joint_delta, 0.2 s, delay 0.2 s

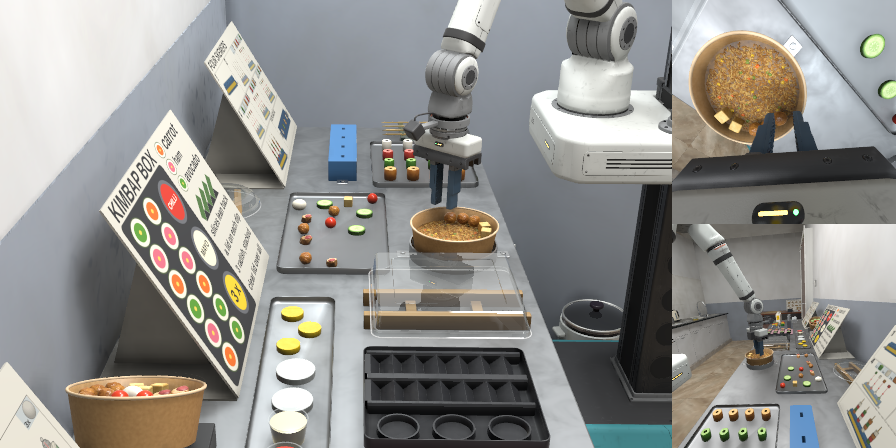R joints -46 36 114 1 29 -3, 396 369 85, 1 0 -100, 75 -67 1, 23. Torso joints 539. Base. Camera 558 1808 664, 2 -92 -40, -100 -2 0

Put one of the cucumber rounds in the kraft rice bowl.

R597505477498519579518 B500500500
